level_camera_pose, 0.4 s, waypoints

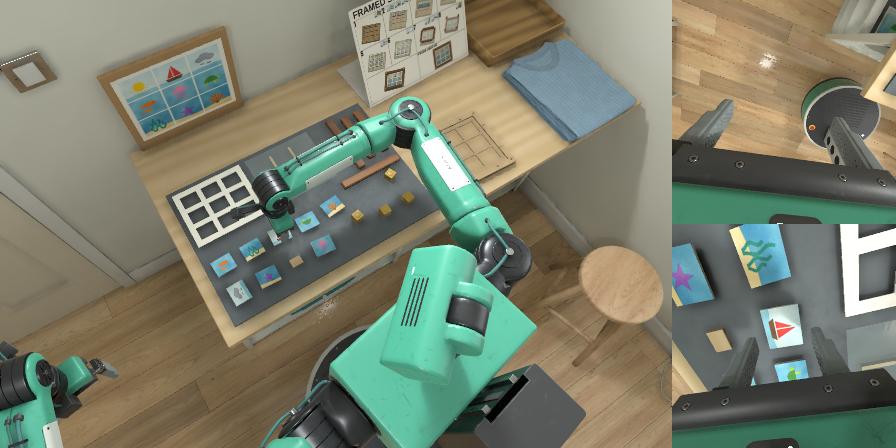R -117 1129 511, 0 100 0, -47 0 88, 60. L -439 923 73, 0 100 0, 74 0 67, 110. Base. Camera 1188, 3 91 42, 100 -3 0
R471782378500600500453500588060 L390731268500600500574500567110 B500500500

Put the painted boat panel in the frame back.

R471790378500600500453500588060
